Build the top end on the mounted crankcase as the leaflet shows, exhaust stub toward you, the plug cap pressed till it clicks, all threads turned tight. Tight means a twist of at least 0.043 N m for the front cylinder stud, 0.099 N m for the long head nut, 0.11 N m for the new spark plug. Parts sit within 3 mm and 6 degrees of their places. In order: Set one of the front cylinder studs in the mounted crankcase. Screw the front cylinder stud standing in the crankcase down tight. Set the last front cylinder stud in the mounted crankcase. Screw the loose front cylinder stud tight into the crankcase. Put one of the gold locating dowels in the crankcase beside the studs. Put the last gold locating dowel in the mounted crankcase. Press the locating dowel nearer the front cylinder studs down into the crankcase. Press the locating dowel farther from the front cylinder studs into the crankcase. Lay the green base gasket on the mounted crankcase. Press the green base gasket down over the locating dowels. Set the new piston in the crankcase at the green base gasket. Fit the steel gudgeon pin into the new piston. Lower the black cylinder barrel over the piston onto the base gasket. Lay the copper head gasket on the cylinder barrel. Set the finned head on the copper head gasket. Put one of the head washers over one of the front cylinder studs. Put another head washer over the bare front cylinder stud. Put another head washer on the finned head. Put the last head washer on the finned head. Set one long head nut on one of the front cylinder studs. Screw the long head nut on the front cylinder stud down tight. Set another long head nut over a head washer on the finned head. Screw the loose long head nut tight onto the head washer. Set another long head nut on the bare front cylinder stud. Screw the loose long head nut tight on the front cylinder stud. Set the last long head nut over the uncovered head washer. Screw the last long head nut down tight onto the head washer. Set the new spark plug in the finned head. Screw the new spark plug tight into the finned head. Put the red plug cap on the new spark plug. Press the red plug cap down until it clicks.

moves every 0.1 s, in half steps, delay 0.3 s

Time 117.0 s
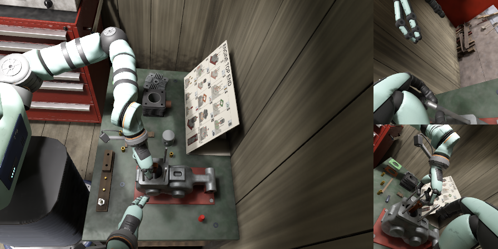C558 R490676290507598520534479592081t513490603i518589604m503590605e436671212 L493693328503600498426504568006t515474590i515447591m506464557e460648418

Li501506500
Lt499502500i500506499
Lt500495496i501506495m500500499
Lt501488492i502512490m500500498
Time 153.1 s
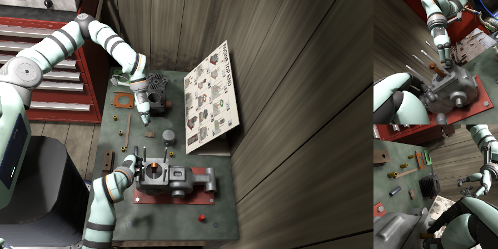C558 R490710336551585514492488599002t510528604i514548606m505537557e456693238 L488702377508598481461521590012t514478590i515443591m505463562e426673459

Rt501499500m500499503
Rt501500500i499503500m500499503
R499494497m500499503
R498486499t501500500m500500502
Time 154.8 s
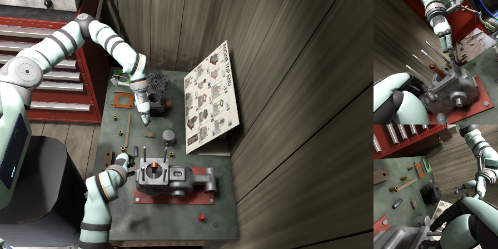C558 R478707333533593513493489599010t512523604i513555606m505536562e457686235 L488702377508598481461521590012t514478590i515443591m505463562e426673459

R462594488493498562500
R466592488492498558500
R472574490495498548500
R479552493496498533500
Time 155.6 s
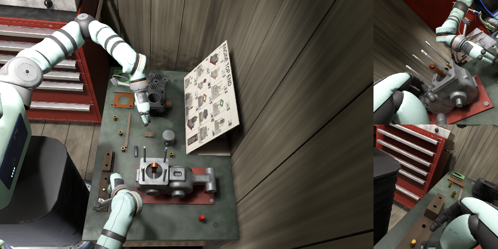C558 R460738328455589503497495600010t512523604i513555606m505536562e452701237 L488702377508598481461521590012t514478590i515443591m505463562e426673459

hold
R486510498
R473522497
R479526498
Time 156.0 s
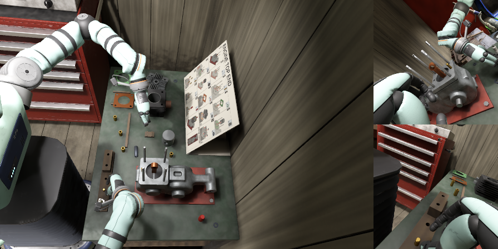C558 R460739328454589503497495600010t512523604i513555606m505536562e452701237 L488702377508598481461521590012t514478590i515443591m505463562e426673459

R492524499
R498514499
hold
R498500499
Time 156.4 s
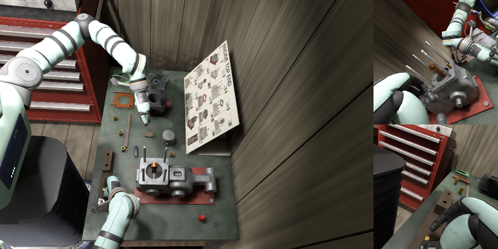C558 R456744328454589503497495600010t512523604i513555606m505536562e450705236 L488702377508598481461521590012t514478590i515443591m505463562e426673459

Rt499503500i500497500
Rt499505500i500494500
hold
Rt499505500i500494500
Rt499505500i501494500
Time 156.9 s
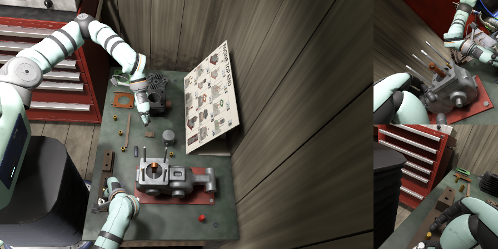C558 R456745328454589503497496600009t514524605i513553606m505536562e450705237 L488702377508598481461521590012t514478590i515443591m505463562e426673459

Rt499505500i501494500
Rt499506500i501494499
Rt498506499i500498499
Rt499504498i501495498
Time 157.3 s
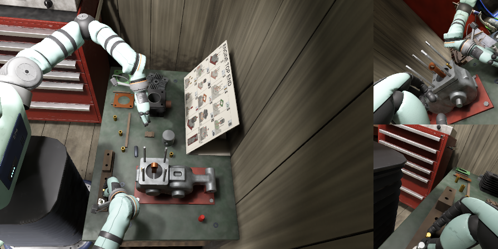C558 R456745328454589503497496600002t514527605i514547606m505536562e450705237 L488702377508598481461521590012t514478590i515443591m505463562e426673459

Rt499508497i501491497m500500498
Rt499508497i502490497m500500497
hold
Rm500500497
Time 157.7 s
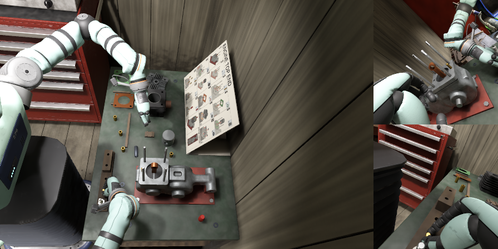C558 R456745328454589503497496600000t514529605i514546606m505536562e450705237 L488702377508598481461521590012t514478590i515443591m505463562e426673459

Ri501491497m500500497
hold
R498496499
R498474499m500500498
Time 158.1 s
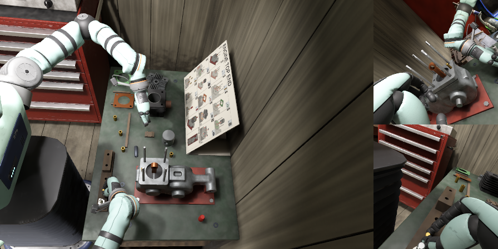C558 R456745328454589503497496600000t514529605i515545606m505536558e450705237 L488702377508598481461521590012t514478590i515443591m505463562e426673459

R501448498t500506498i501492497
R509426500500498500500t500505499i501494498m500501499
R516408503
R520402504500498500500m500500501
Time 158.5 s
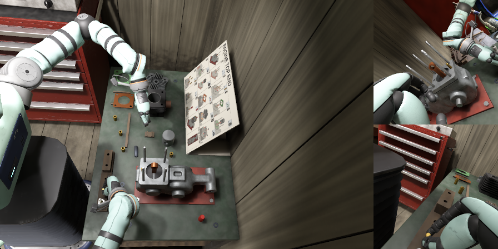C558 R457740328455589503497496600000t513529604i514545606m505536556e451702236 L488702377508598481461521590012t514478590i515443591m505463562e426673459

R520402504
R520402504500498500500
R519402502
R519402502
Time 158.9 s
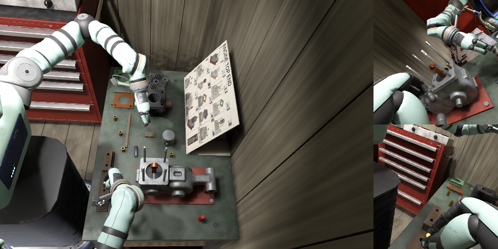C558 R461719329455589502496496600000t513528605i514545606m505537556e457690237 L488702377508598481461521590012t514478590i515443591m505463562e426673459

R519402502502498501500
R519402502
R523404503500498500500
R528408506t501506498m500500501
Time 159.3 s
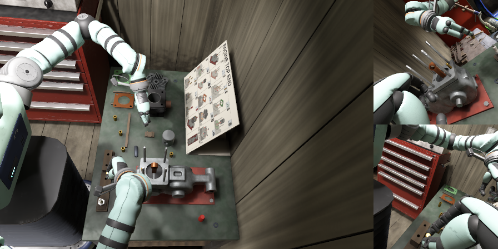C558 R466698329455589502495496600000t513528605i514545606m505537556e461676240 L488702377508598481461521590012t514478590i515443591m505463562e426673459

R539412506500498500500
R555424509500498500500
R570440510500498500500e524494571
R581460513500498500500t501506498e527522593
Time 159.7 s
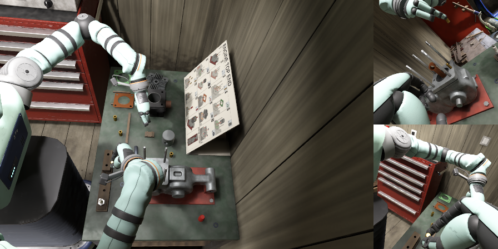C558 R473678330454589501493496600000t514529605i514545606m505536557e464664246 L488702377508598481461521590012t514478590i515443591m505463562e426673459

R592480514t502507498i501493498m500500499e523518604
R594498515501498498500e515500607
R588514514t501508498i501491497m500501498e506480607
R561526509e500480585
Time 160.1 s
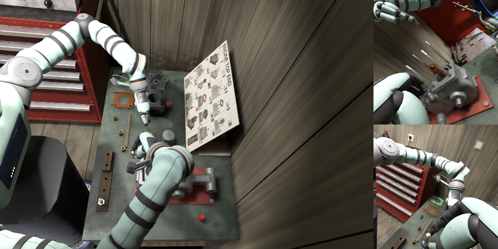C558 R491668333454589500492495600000t514529604i514545606m505537557e469663264 L488702377508598481461521590012t514478590i515443591m505463562e426673459

R535530504499500497500e497488562
R528532501m500500499e493488560
R528534501499500497500e485462585
R517556501498498499500
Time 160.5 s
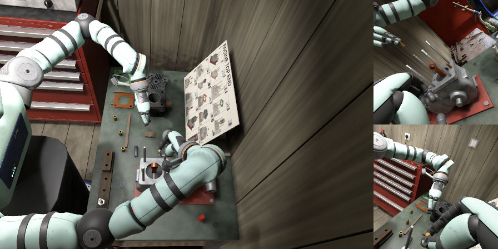C558 R506673336454589500490495599000t515529605i514545606m505537555e470660282 L488702378508598481461521590012t514478590i515443591m505463562e426673459

R504582500
R501594498499498497500t500507498i501493497
R498596495t500505499i501495498
R495586496m500500501
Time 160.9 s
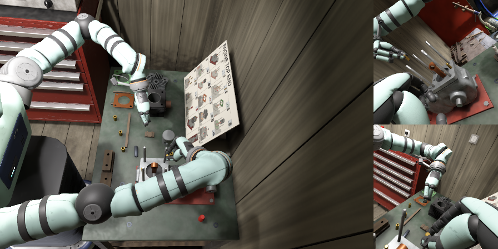C558 R511686337454589499489495599000t515529605i514545606m505537554e468660292 L488702378508598480461521590012t514478590i515443591m505463562e426673459

R493572497m500500502
R493544497
R493514497
hold
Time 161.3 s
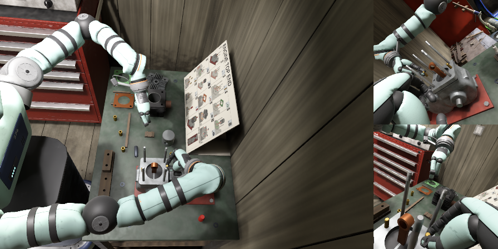C558 R512705337454589499489496599000t515529605i514545606m505537555e469673289 L488702377508598481461521590012t514478590i515443591m505463562e426673459

hold
hold
hold
R493496495504500506500e492464543
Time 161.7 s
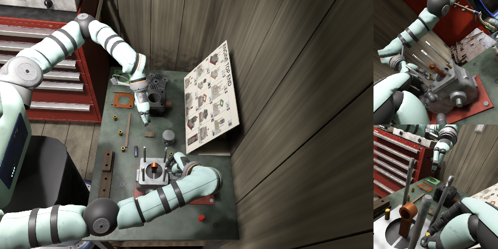C558 R511707337455589499489496599000t515529605i514545606m505537556e469675289 L488702378508598481461521590012t514478590i515443591m505463562e426673459

Re492458549
R487498499
R490496498500500500500
hold
hold
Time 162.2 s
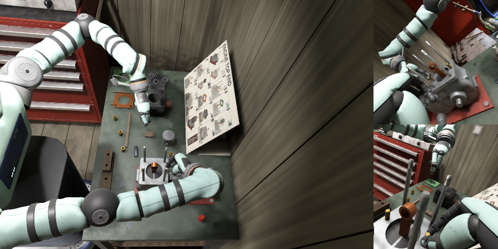C558 R512707337452588500489494599000t515529605i514545606m505537556e468669295 L488702378508598480461521590012t514478590i515443591m505463562e426673459

hold
hold
R493496497503508503500e508542462
R492496494507516509500e510566441
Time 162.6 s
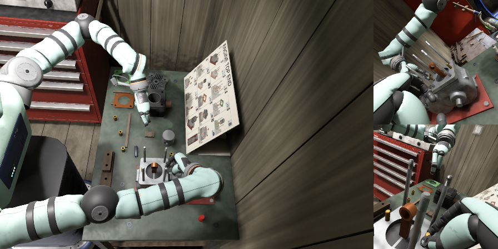C558 R512707337452588500489493599000t515529605i514545606m505537556e467669295 L488702377508598481461521590012t514478590i515443591m505463562e426673459

R494496489510518511500e504556451
R495496491509516510500
R493496495506510507500
hold
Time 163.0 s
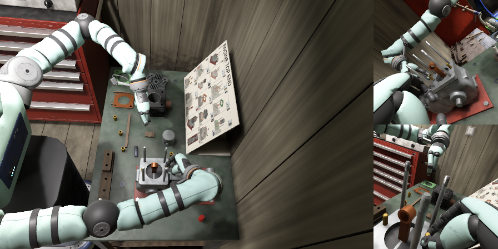C558 R511707337448585508498489599000t515529605i514545606m505537556e469679286 L488702377508598481461521590012t514478590i515443591m505463562e426673459

hold
hold
hold
hold
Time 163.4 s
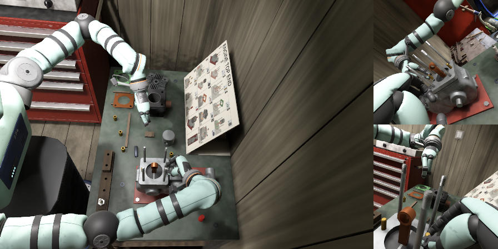C558 R511707337445583513503487599000t515529605i514545606m505537556e469682283 L488702378508598480461521590012t514478590i515443591m505463562e426673459

hold
hold
R492496499
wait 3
R500502496501502503500
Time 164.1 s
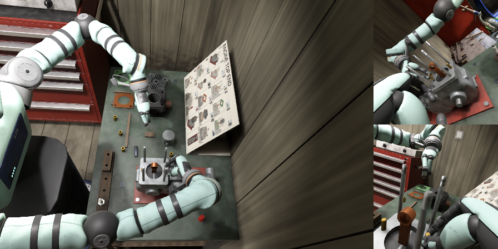C558 R511707337445583513503487599000t515529605i514545606m505537556e468683282 L488702378508598480461521590012t514478590i515443591m505463562e426673459

R502506496500500504500
R499506497501500503500
R494506498t499505498m500500501
R493502495500500500500
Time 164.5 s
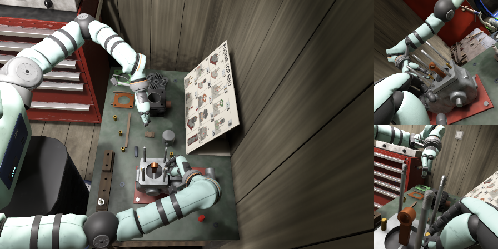C558 R511708336444582513504487599000t515529605i514545606m505537556e469680285 L488702377508598481461521590012t514478590i515443591m505463562e426673459

hold
hold
hold
R494500498
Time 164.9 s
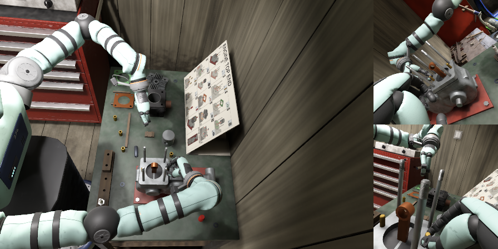C558 R512709336443581513504486599000t514529604i514545606m505537557e469680286 L488702378508598481461521590012t514478590i515443591m505463562e426673459

R494502498t500504499i501496499
Rt500501500i500499500
Rt500499500i500501500
Rt500498500i500501500
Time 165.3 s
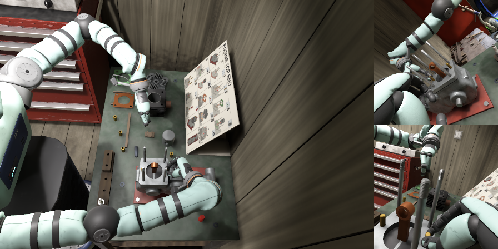C558 R512709337443581513504486599000t514529604i514545606m505537557e469680286 L488702378508598481461521590012t514478590i515443591m505463562e426673459

R493498497t500498500i500502500
Rt500497500i499503500
Rt500495500i499507500m500500501
Rt499497500i499507500m500499503
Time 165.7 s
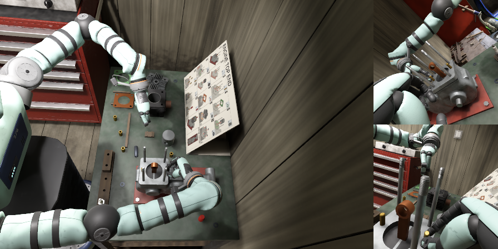C558 R512710337443581513504486599002t514527605i514546606m505537557e469680286 L488702378508598480461521590012t514478590i515443591m505463562e426673459

Rt499500500m500499503
Rm500499503
R494494498m500500502
R497480497m500500502
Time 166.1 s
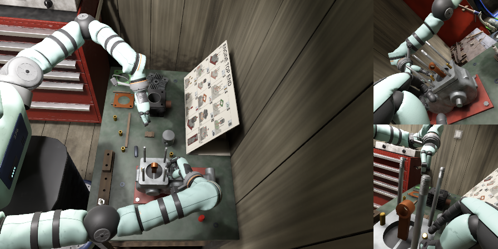C558 R512710337443581513504486599009t514523605i513552606m505537559e469680286 L488702378508598481461521590012t514478590i515443591m505463562e426673459

R499468497
R496474498
hold
hold
